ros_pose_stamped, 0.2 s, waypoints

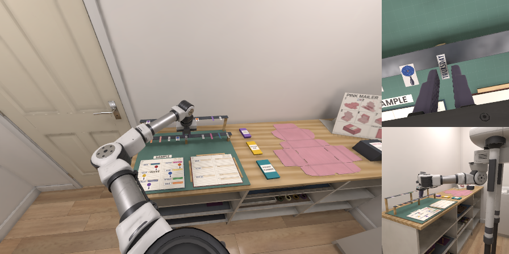R 833 -20 950, 20 0 -98, 2 -100 1, 19. Base. Camera 256 -6 1484, 78 -5 -63, -7 -100 0
pose: {position: {x: 0.8326, y: -0.0195, z: 0.9503}, orientation: {x: 0.995, y: 0.012, z: 0.100, w: 0.003}}
gripper: {position: 0.0188}
base: {forward: 0.0000, left: 0.0000, turn_left: 0.000}

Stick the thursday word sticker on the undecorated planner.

pose: {position: {x: 0.8328, y: -0.0199, z: 0.9498}, orientation: {x: 0.995, y: 0.010, z: 0.101, w: 0.003}}
base: {forward: -0.0001, left: -0.0002, turn_left: 0.000}
